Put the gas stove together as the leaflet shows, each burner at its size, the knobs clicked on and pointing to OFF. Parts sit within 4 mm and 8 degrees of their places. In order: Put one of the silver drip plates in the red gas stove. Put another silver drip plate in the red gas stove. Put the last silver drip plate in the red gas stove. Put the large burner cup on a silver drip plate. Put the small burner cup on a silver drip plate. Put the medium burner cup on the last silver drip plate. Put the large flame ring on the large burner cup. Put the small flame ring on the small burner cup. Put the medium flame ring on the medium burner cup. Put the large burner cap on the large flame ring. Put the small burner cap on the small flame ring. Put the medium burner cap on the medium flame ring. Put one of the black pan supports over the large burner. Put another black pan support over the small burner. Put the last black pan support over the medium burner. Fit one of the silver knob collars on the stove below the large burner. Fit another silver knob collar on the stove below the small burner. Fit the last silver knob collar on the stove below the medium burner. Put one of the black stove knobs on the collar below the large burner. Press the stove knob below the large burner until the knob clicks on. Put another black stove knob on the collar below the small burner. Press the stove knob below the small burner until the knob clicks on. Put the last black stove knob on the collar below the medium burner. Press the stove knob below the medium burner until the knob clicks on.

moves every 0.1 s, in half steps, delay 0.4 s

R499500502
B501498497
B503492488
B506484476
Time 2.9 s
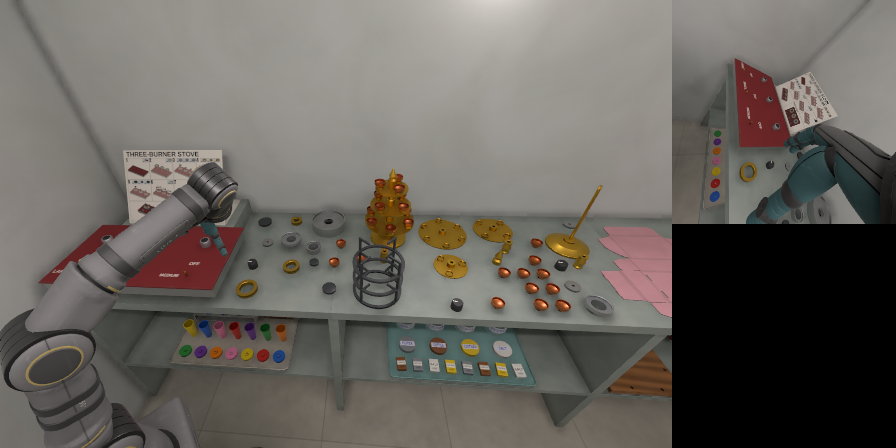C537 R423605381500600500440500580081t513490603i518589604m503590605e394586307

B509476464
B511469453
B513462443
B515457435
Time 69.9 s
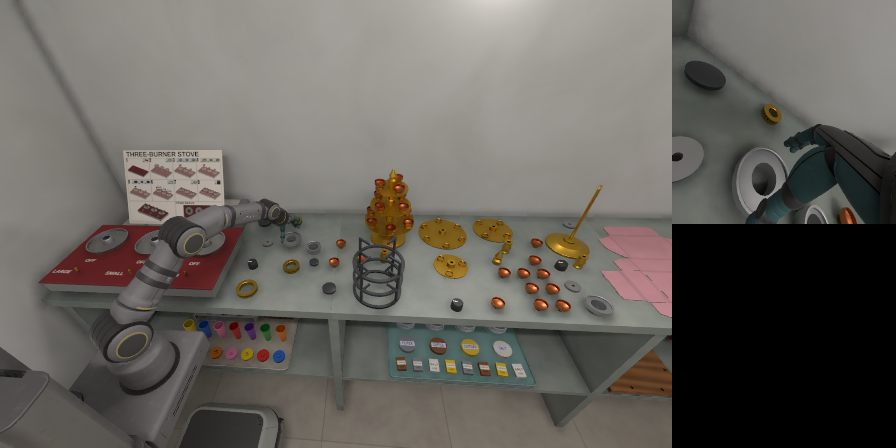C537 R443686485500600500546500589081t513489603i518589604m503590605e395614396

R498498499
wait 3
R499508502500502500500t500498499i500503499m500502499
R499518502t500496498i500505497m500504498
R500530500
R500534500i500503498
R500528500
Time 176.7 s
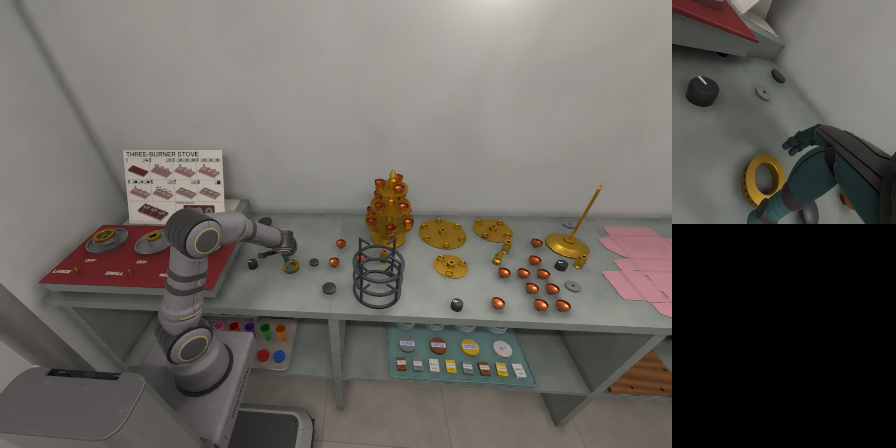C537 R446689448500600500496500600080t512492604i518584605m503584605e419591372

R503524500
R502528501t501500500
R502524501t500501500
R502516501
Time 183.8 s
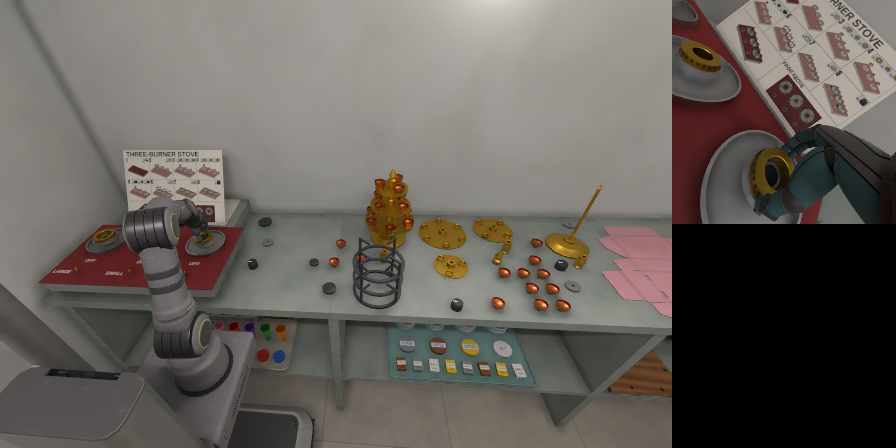C537 R366670465498600500483499599059t513503604i518574605m503574605e398589373

R510428510t500497500
R519416522500502500500
R529418535500504500500
R541428552500508500500
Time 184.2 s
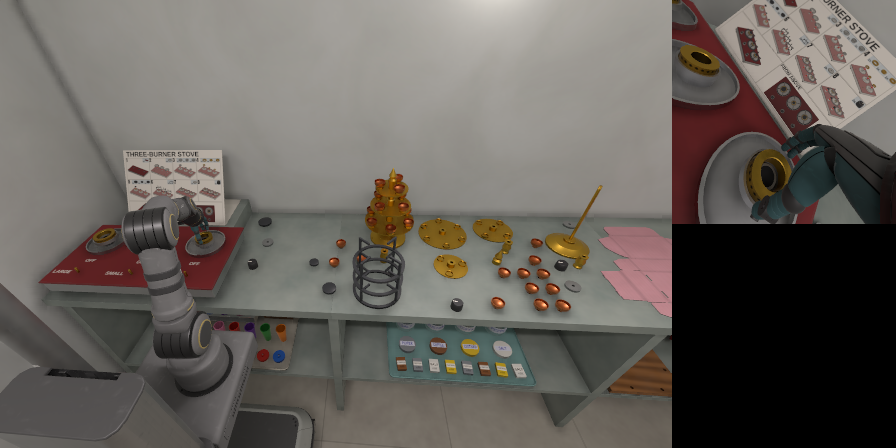C537 R367667465498600500483499599071t513497604i518582605m503580605e398588372

R553438566500508500500
R566454578500510500500
R573466589500510500500
R578480595501510498500
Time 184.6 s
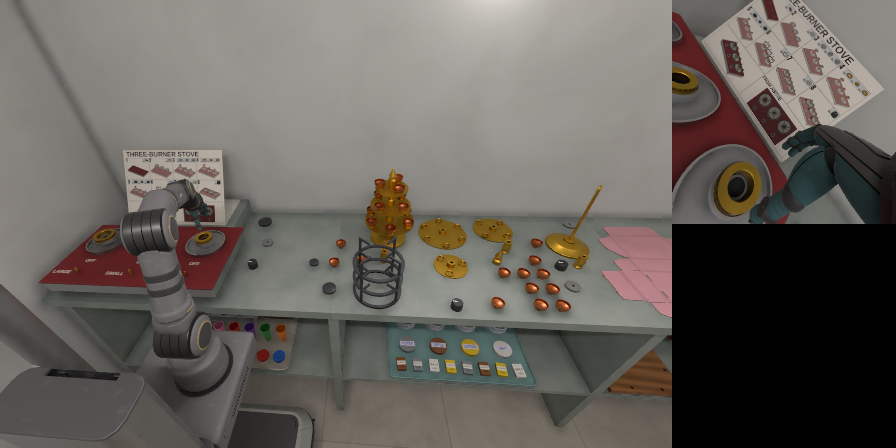C537 R370653469498600500485499599075t513495604i518583605m503582605e399588370

R581490601501510498500
R578504598501510498500
R576516594501510498500
R569528584501510498500
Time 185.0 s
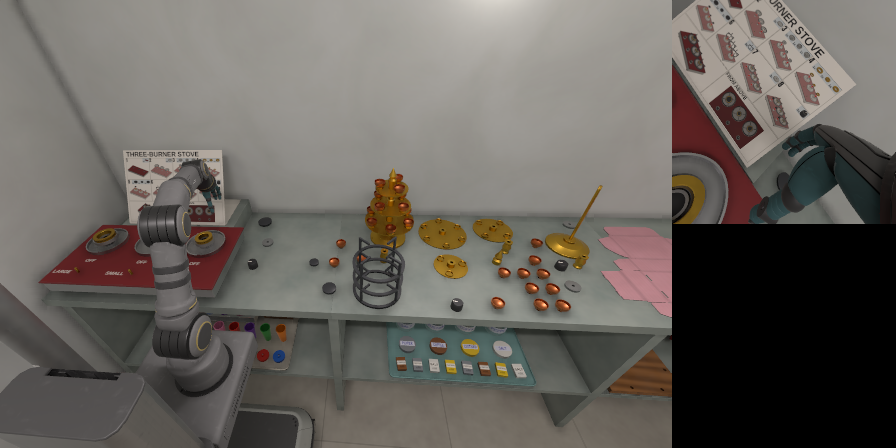C537 R381644483498600500491500600075t513495604i518583605m503583605e401591379

R561540575503510500500
R551554565503510500500
R546566558503508500500
R539578548501508498500
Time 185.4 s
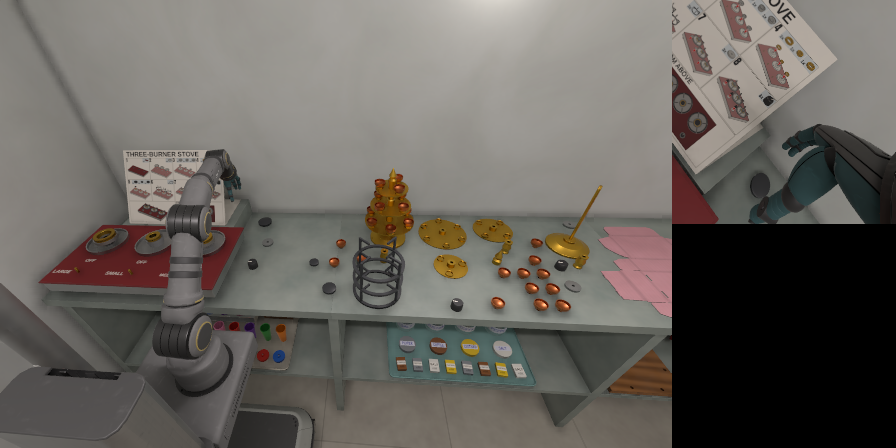C537 R395646501499600500497500600075t513495604i518583605m503583605e404602395

R532590540501508498500
R526602532500508500500
R520610526500508500500
R514606518500508500500
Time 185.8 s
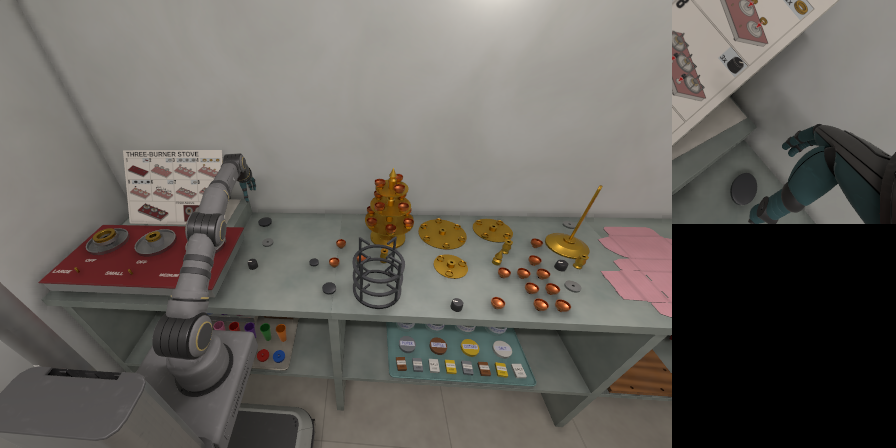C537 R405658513499600500503500600075t513495604i518583605m503583605e406620409

R507594510
R504572505
R503552502
R502530501
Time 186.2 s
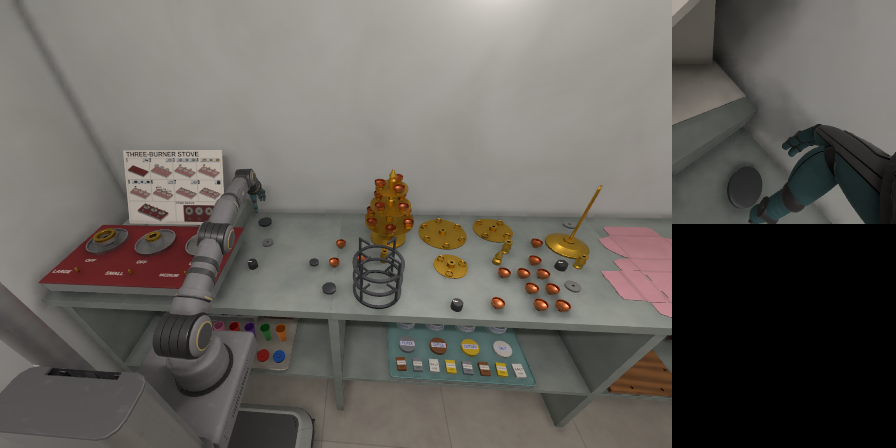C537 R409675518499600500507500600075t513495604i518583605m503583605e407629413

R501516498
hold
hold
R502498501
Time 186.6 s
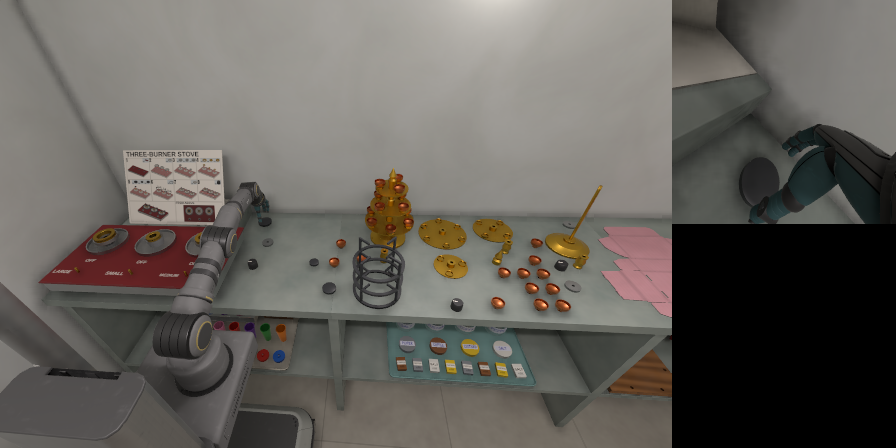C537 R409687519499600500509500600075t513495604i518583605m503583605e407634414

hold
hold
hold
R501508498
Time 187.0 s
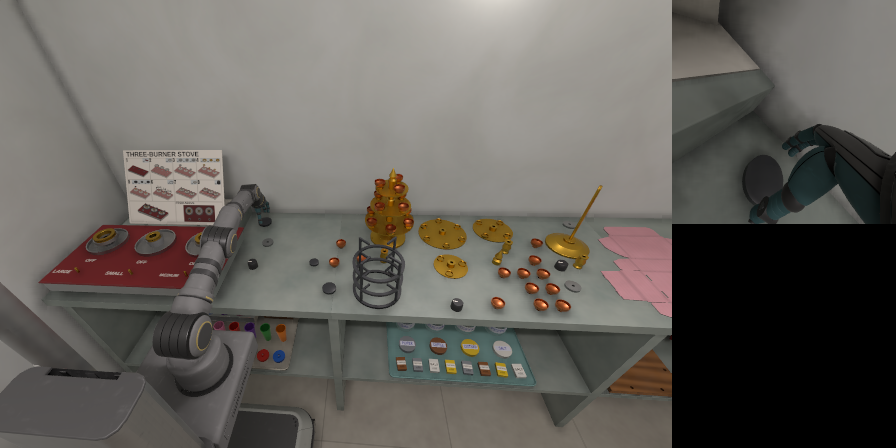C537 R409689519500600500509500600075t513495604i518583605m503583605e407634414

R501516498
R501526498
R500530500500502497500
R500528500
R500520500
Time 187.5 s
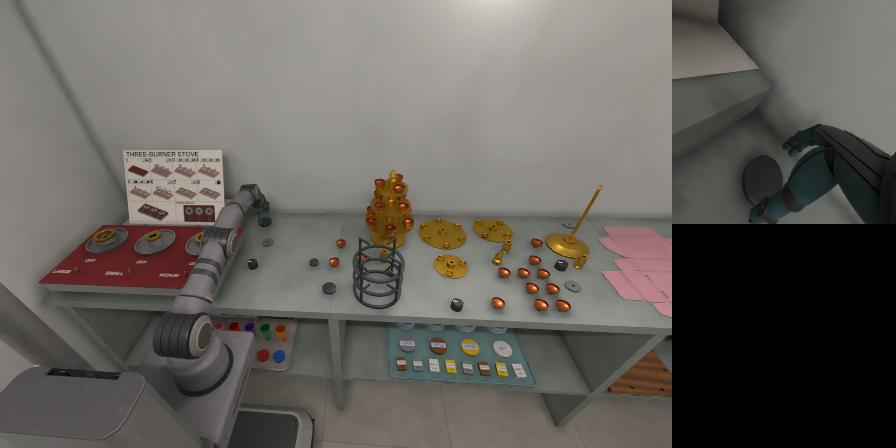C537 R409689519500600500509500600075t513495604i518583605m503583605e407635415

hold
hold
hold
Rt500503500i500496500m500497500
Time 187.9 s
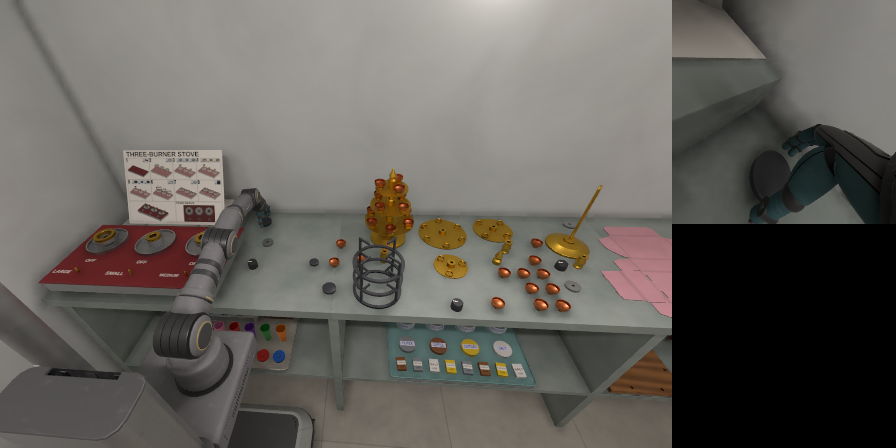C537 R409694519501600500510500600075t513495604i518583605m503583605e406637415

Rt500506500i500494500m500494500
hold
Rt500505500i500495500m500495500
Rt500505500i500494500m500495500
Rt500505500i500494500m500495500
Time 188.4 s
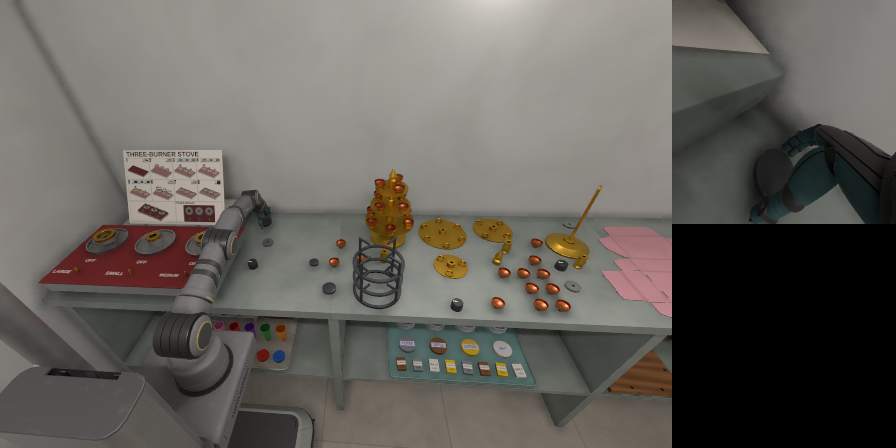C537 R409695519501600500510500600072t513497604i518581605m503581605e406637415

Rt500505500i500495500m500495500
Rt500501500i500499500m500495500
Rt500502500i500498500m500499500
Rt500508500i500495500m500499500
